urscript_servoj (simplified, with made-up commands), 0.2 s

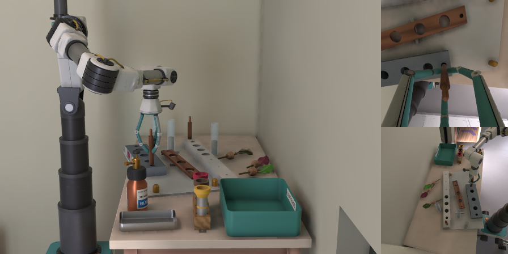R joints 58 63 -77 124 -111 85 -6, 339 -213 111, 0 0 -100, -40 -92 0, 13, tips 0 -13 198, 11 6 199, -12 7 199. Torso joints 479. Base. Camera 442 -2296 705, 2 97 -24, 100 -2 0
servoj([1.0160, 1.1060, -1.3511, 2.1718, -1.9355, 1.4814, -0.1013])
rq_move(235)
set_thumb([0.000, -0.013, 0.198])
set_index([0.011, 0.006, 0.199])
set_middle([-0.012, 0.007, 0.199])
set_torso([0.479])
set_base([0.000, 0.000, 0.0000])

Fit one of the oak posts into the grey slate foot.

servoj([1.0177, 1.0996, -1.3524, 2.1690, -1.9373, 1.4879, -0.0978])
rq_move(255)
set_thumb([0.000, 0.002, 0.193])
set_index([-0.010, -0.006, 0.189])
set_middle([0.011, -0.006, 0.188])
